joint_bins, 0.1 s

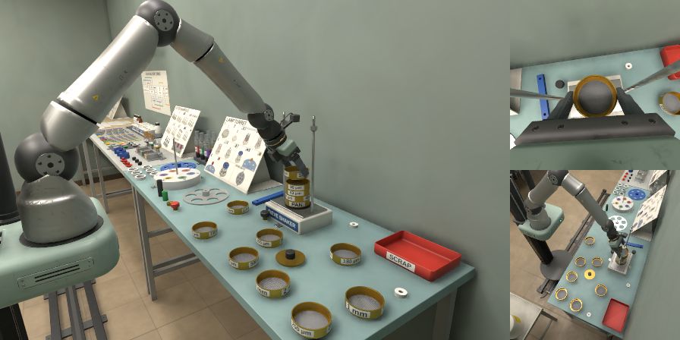R joints -2 39 -2 98 -9 9 13, 707 -2 182, 57 -3 -82, -6 -100 0, 79. Torso joints 579. Base. Camera 44 -810 500, 51 81 -29, 84 -54 -3

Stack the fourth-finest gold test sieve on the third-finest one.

127 130 127 128 128 127 128 160 128 128 128 128
